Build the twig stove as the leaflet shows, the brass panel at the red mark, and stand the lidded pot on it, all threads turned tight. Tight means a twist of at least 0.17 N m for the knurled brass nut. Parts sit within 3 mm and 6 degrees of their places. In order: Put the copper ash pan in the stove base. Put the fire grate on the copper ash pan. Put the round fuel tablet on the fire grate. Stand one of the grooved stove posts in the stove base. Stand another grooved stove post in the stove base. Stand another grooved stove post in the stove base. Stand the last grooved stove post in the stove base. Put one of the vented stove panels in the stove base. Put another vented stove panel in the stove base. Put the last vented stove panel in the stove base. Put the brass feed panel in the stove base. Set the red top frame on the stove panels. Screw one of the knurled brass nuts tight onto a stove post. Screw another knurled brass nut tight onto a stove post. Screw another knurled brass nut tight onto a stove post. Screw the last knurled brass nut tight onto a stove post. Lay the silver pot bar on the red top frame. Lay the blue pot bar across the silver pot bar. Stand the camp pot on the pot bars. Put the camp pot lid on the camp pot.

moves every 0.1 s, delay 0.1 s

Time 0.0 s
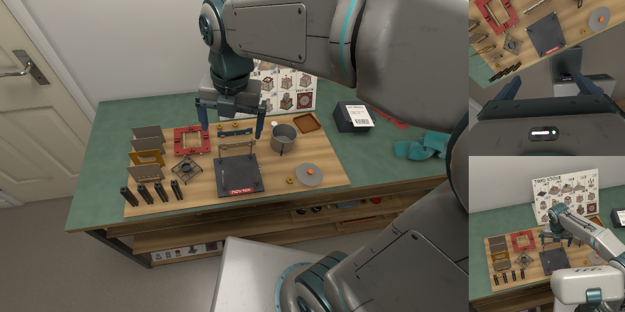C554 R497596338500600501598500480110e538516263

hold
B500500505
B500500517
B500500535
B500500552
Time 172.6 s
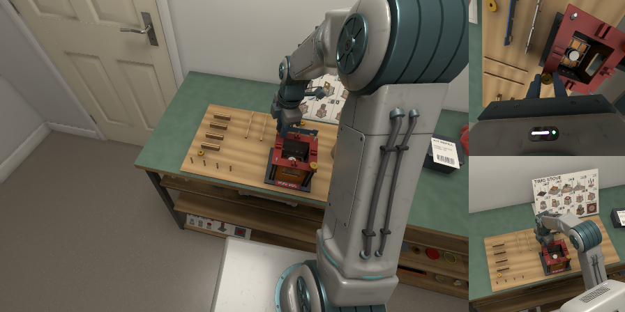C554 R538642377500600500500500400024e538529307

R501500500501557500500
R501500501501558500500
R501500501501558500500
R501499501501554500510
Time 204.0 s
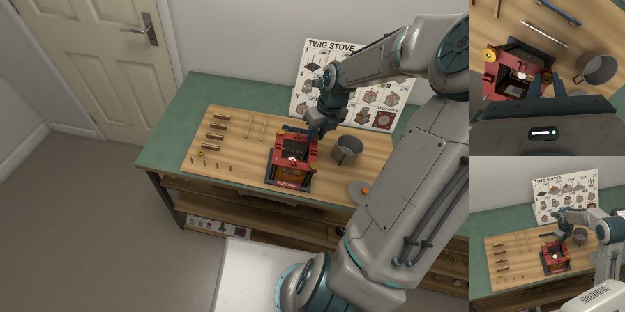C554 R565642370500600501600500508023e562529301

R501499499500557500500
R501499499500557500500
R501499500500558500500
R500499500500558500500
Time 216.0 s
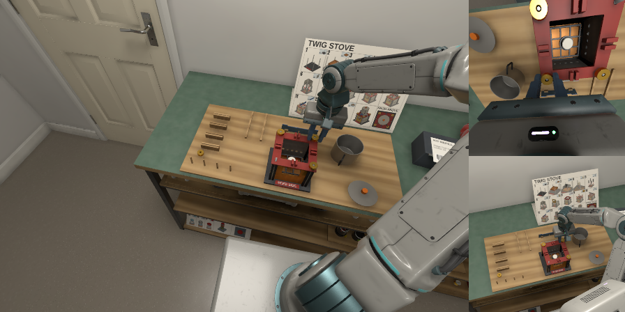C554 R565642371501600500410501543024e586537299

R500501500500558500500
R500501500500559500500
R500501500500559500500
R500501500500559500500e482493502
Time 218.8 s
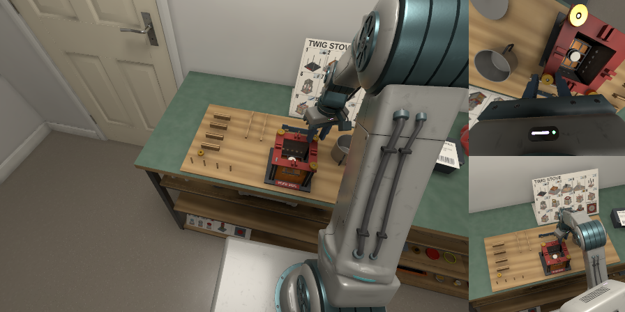C554 R565642370501600501402501480033e543528305

R500500501500496500500
R499500500500476500500
R500500500500455500500
R500500500500445500500
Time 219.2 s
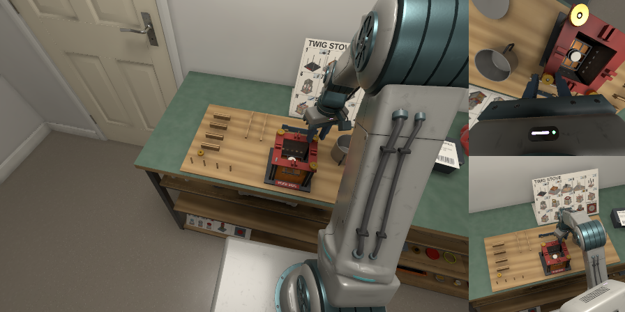C554 R565642370501600501409501459033e545528305

R500500500500443500500
R500500500499442500500
R500500500499442500500
R500500500500442500500
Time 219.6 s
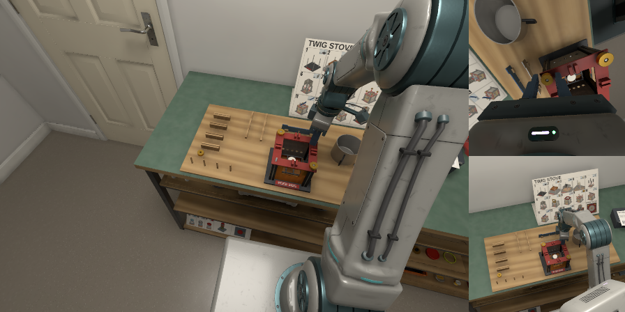C554 R565642370501600500468501405033e550528304

R500500500500443500500
R500500500500443500500
R500500500499442500500
R500500500499442500500e516501497
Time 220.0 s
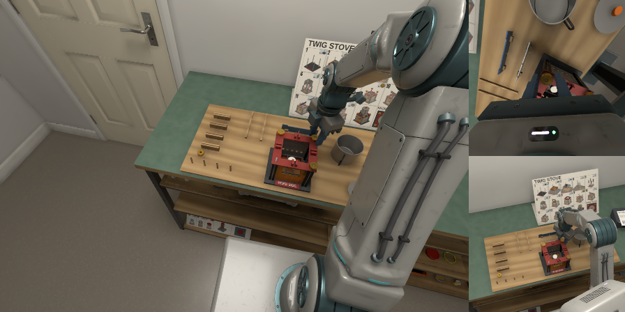C554 R565642370501600501549501413033e555528303

R499500500500443500500
R500500500500443500500
R500500500500442500500
R500500500500442500500
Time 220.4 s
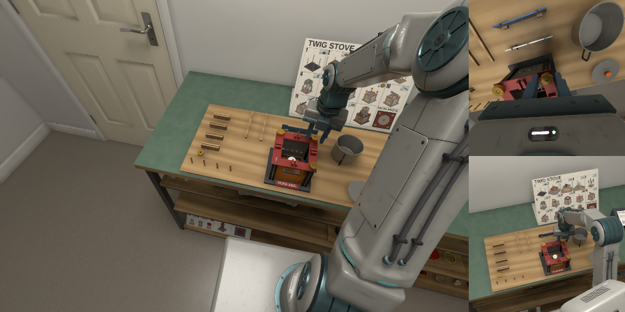C554 R565642370501600501598499478033e561529302

R500500499499443500500
R499500499499443500500
R499500500500443500500
R500500500500442500500
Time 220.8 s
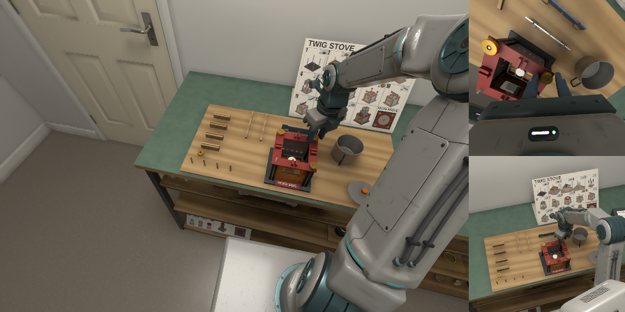C554 R565642370501600500582499558033e567530301

R500500500500442500500e520506498
R500500500500443500500
R500501500500443500500
R500500500500443500500
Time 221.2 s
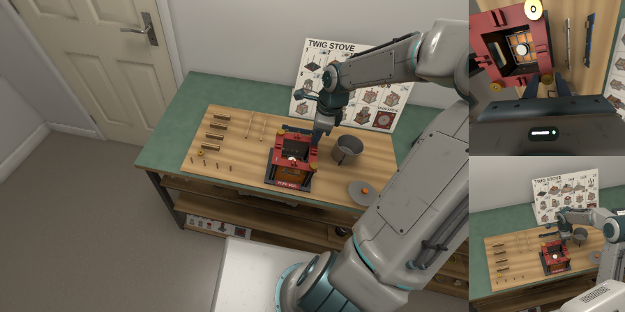C554 R565642370501600501512499599033e575532300

R500500500500442500500
R500500500500442500500
R500501500500446500466
R500501500500466500500
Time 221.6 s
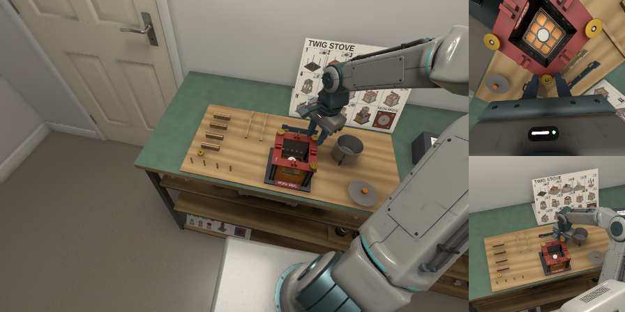C554 R565642370501600501434500575033e583536299

R500501500500487500500
hold
hold
hold
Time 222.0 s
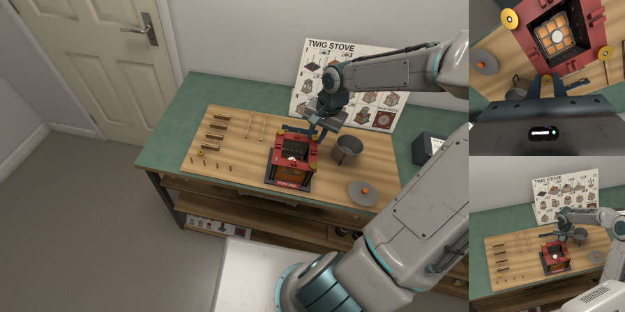C554 R565642370501600501420500560023e584536299

hold
R500501500500524500500
R500501500500547500500
R500501500500557500500e482491501
R500501500500558500500
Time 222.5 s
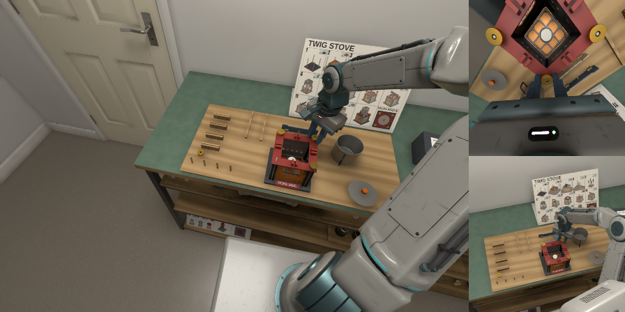C554 R565642371501600501461500592023e579534300

R500500500500558500500
R500500500500558500500
R500500500500558500500
R500500500500558500500
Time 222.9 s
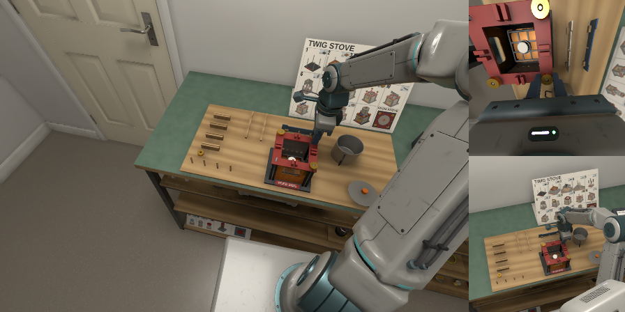C554 R565642371501600500543499590023e571531301

R500500499500557500500
R501500499500557500500
R501500499500558500500
R501500499500558500500
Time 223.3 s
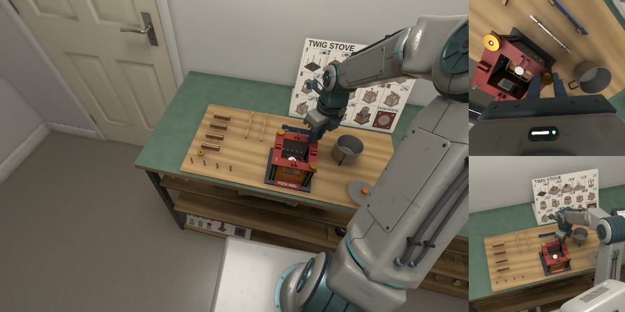C554 R565642370500600501596500528023e564529301

R501500499500557500500e488498502
R500500499500557500500
R500500499500558500500
R500500499500558500500
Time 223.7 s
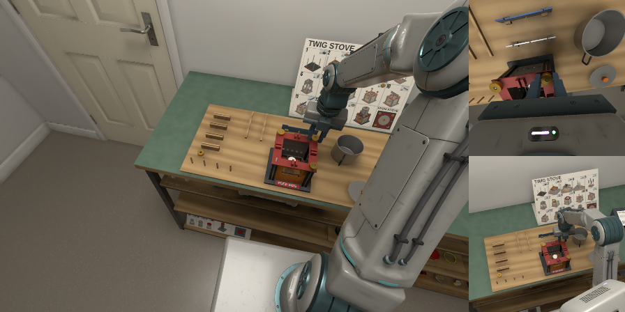C554 R564642370500600501585500448023e558528302

R501500499500558500500
R501500500500558500500
R501500500500559500500
R501500500500559500500e490500502
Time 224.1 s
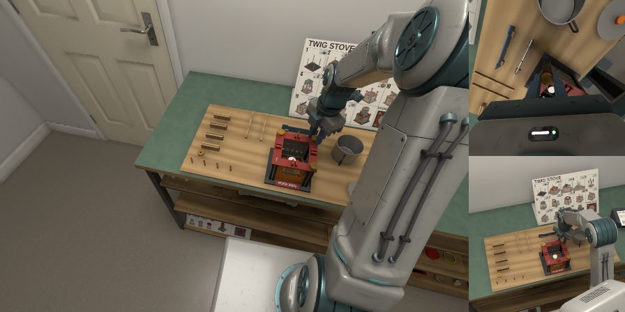C554 R565642370500600501519501402024e552528303

R500500500500558500500
R501500500501558500500
R500500500501559500500
R500499500501559500500
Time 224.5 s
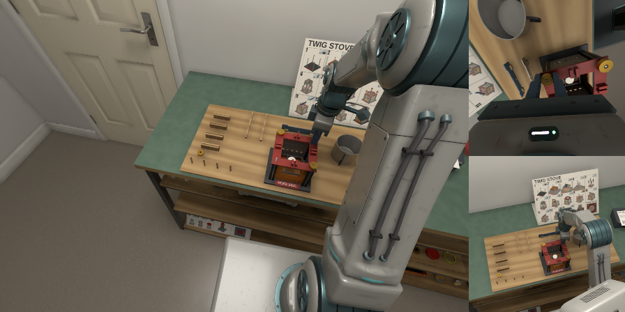C554 R565642370500600501441501419024e547528304

R500499501500559500500
R501499501500555500500
R501500501500535500500
R502500500501515499500
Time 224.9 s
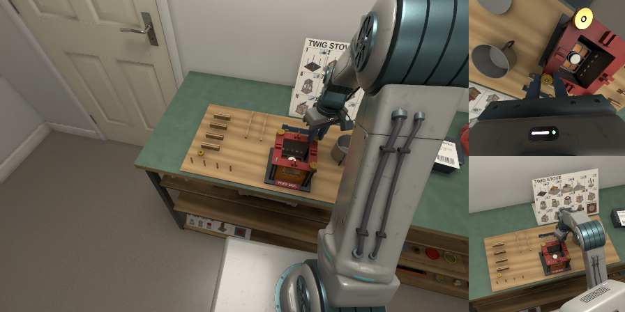C554 R564642370500600500403500478024e543528305

hold
R501500500
R501500500500500500510
R501500500500500500509
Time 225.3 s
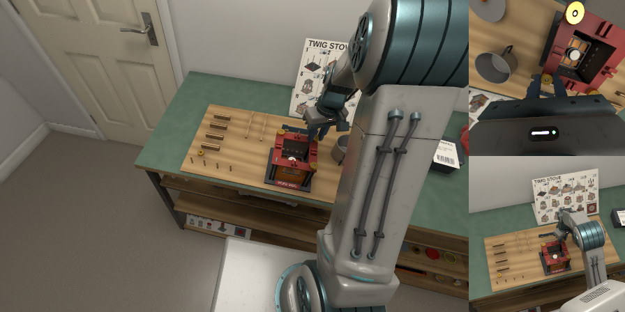C554 R564642370500600501402501481034e542528305

R501500500
hold
R500499500
R499492500
R497485500499498500507
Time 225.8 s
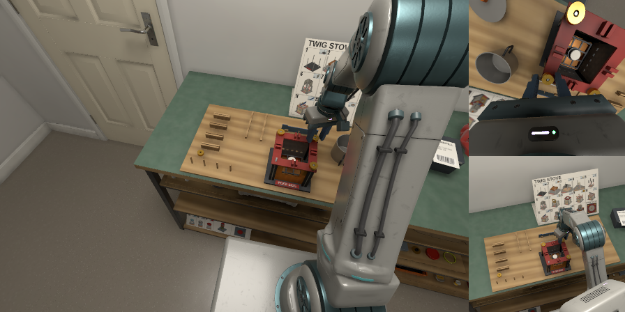C554 R564641370500600501402501481033e542528305

R493483500499494500500
R487487500500489500500
R474493501500478500500
R463497502500468500500
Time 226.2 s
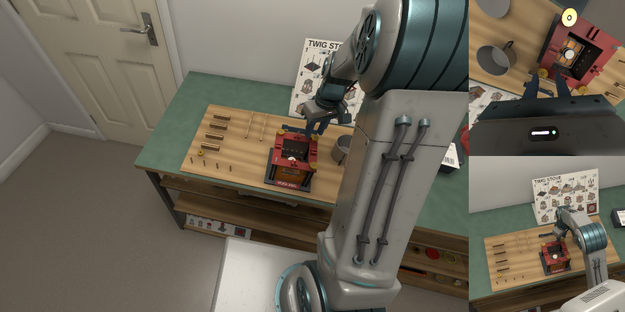C554 R559636371500600501407501464040e541526301

R456500504500462500500
R454501504500460500500
R454501503500459500500
R454502503500459501500
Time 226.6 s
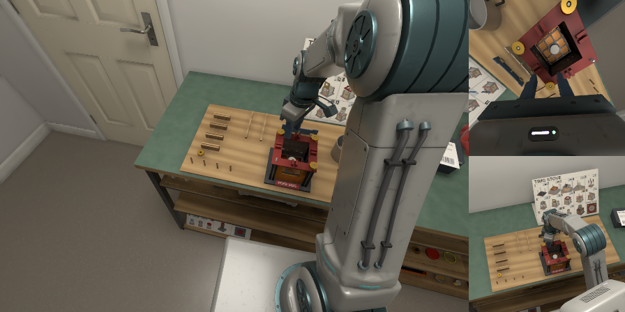C554 R540636372501600501441501419040e537526300

R454505503499459501500e496504507
R454509503499459500500e495506511
R454513504500459500500
R453517503500459500500
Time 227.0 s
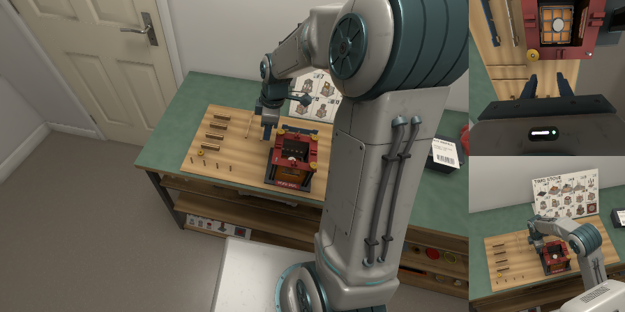C554 R520639374500600500498500400040e535528305

R454519503500460500500
R454520504500460501500
R454520504500460501500
R454520503500459500500
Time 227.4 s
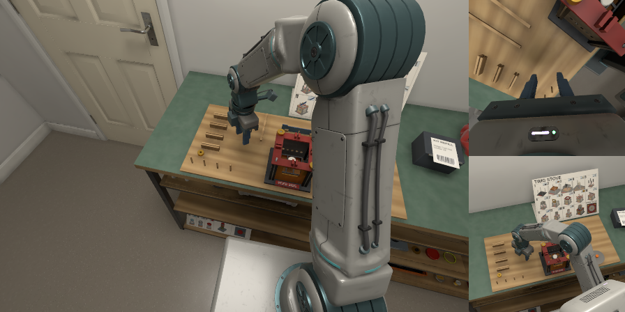C554 R501647376500600500554500416040e530534313

R453519503500459500500
R454519503500459500500
R454520503500460501500
R456520503500461501500
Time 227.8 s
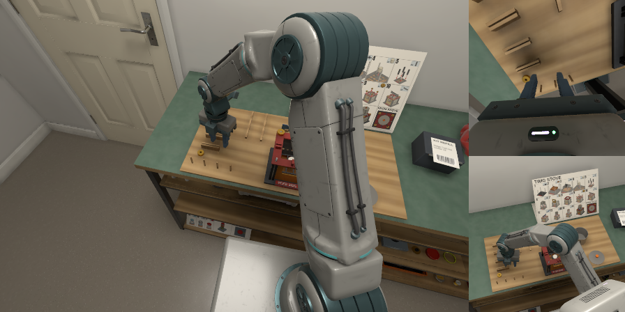C554 R481656377501600500592500461040e523543322

R461518502500466501500
R470517502501473500500
R482516501501484500500e493516512
R492514500500493500500
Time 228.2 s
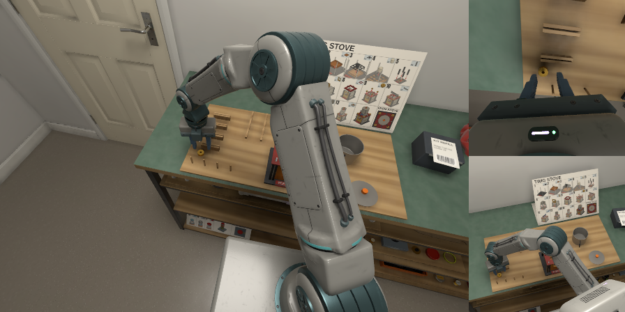C554 R468663378500600501600500500040e518551329

R499508501
hold
hold
hold
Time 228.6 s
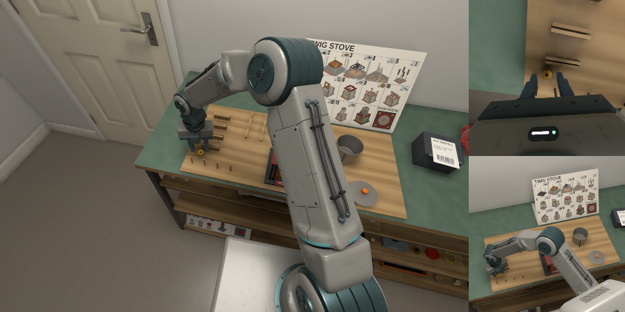C554 R468665378500600501600500501040e517553330

R501506500
R500512499
R500514499
R500511500
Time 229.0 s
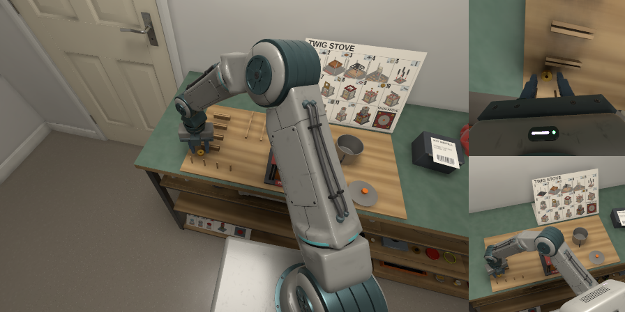C554 R468669378500600500600500501040e516555331

R501507500
R501504500500500500493
hold
hold
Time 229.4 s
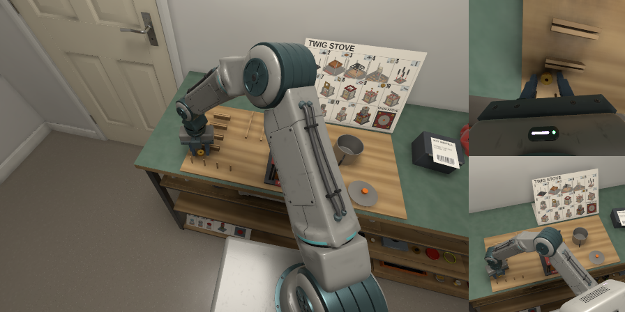C554 R468671378500600500600500501033e516556332

R500500500500500501493
hold
R500500500500500500493
hold
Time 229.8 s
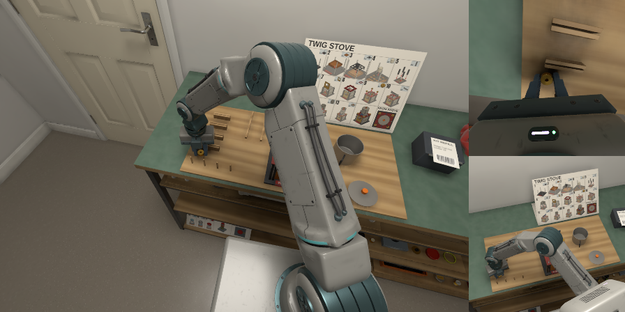C554 R468671378500600500600500501024e516556332

hold
R501498500
R500490500500500500493
R501480500500499500504
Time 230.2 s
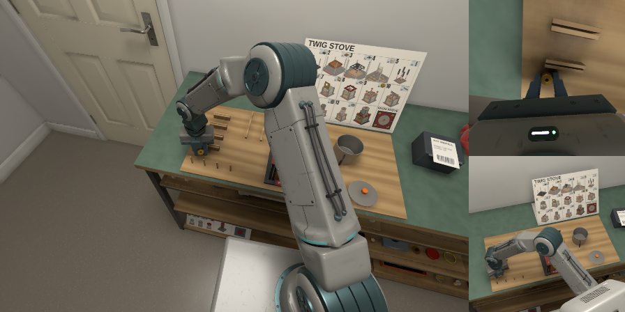C554 R468670378500600500600500501024e516555331

R506473498500491500500
R513472495500482500500
R519476492500472500500
R524482489500464500500
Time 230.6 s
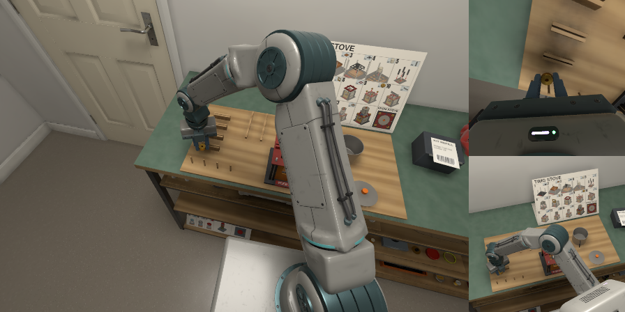C554 R473659376500600501597500525024e523548327

R526486488500460500500
R527487488500460500500
R527488489499461500500
R527488489499461499500
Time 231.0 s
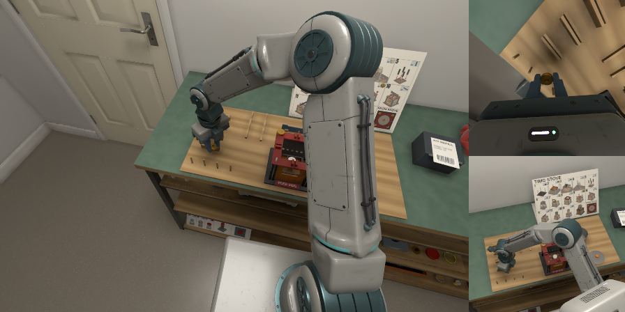C554 R484654371500600501568499574024e536542324

R526487489500460500500e531492492
R526487488500460500500
R527488489500460500500
R526488489500460500500
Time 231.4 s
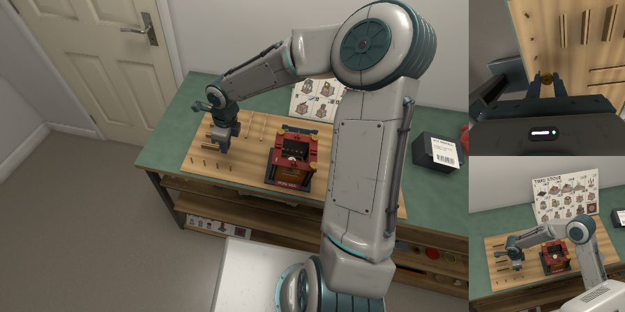C554 R495648367500600501516499599024e548538320

R526488489500460500500
R527487489500460499500
R526488488500460499500
R526488488499460500500e531498486
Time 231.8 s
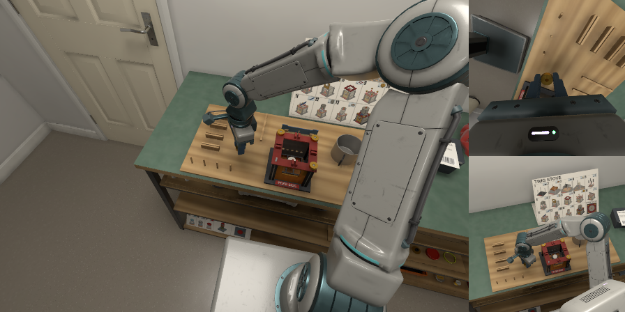C554 R506643362501600502459499591024e560535313

R527488489499461500500e533500486
R527488490500461500500e532500484
R526488489500460500500e531501483
R526488488500460500500e532503483
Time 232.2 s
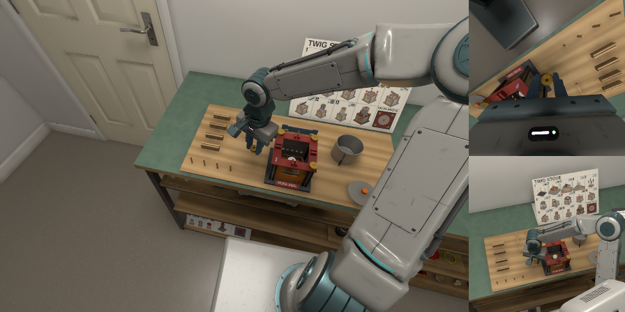C554 R517638357500600501416500554024e573535306

R527489489500460500500e534506484
R526491489499461500500
R523494490499464500500
R520499491500469500500
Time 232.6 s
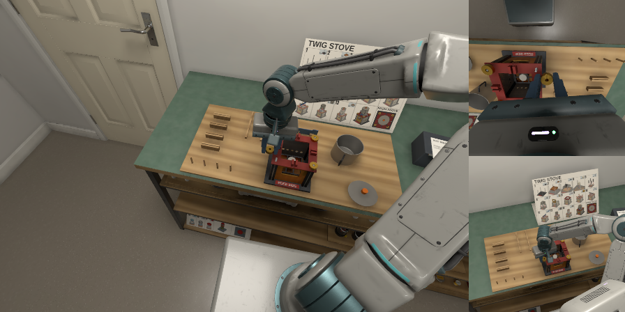C554 R528634352500600501400500501024e587539300

R513505494500480500500
R506510497500491499500
R501508500500497499500
hold
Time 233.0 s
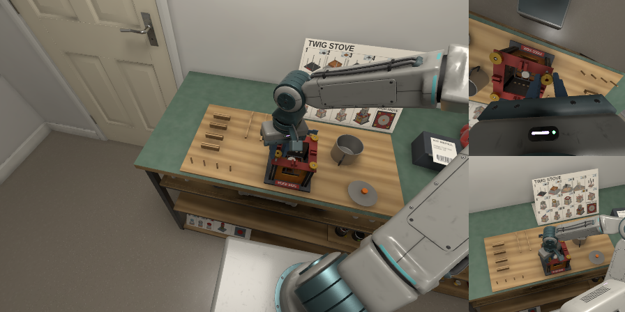C554 R531637351501600501402501482024e592541299

hold
hold
R500503500500500500490
R500507500
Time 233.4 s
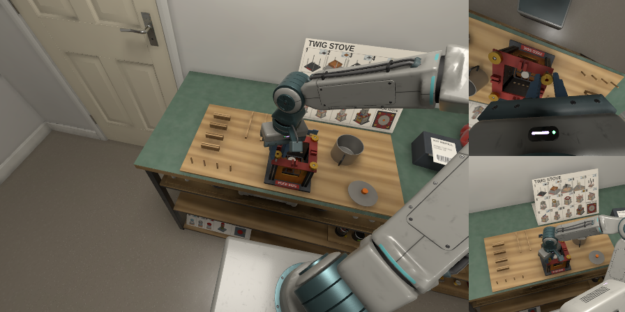C554 R531638351501600501402501482024e592541300

R500508500
R499508500
R500507499
R500506500500504500500
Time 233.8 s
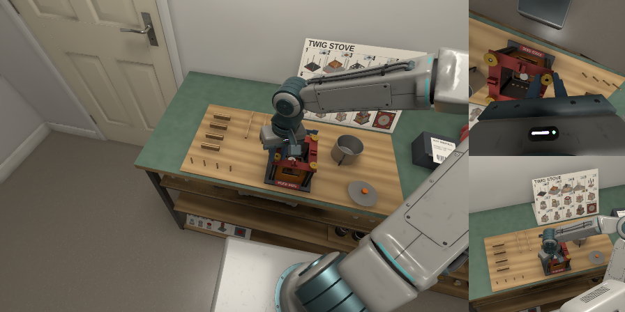C554 R531641351501600501402501482024e591542302

R500504500500524501500
R500502500500545501500
R500502500500556500500
R500502500500558500500
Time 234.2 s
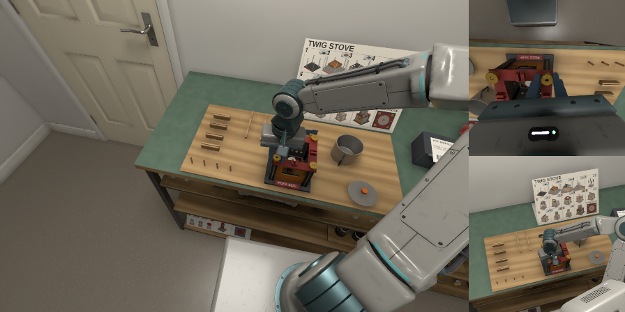C554 R531642351501600501406500534024e584536299

R500502500500558500500
R500502500500558500500e472484492
R500502501500558500500
R501502501500559500500
